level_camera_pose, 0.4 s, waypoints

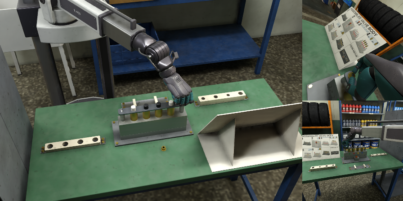R 110 866 926, 1 100 0, 73 -1 -68, 0, tips 18 34 103, 19 60 104, 6 36 84, -8 31 76, -18 32 68. Base. Camera 1014, -1 68 74, 100 1 0
R528716482501600500573499432000t500500500i500500500m500500500r500500500l500500500 B500500500

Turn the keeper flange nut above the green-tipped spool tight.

R528716483501600500493500400000t501510496i502490495m500498494r500499495l502498493
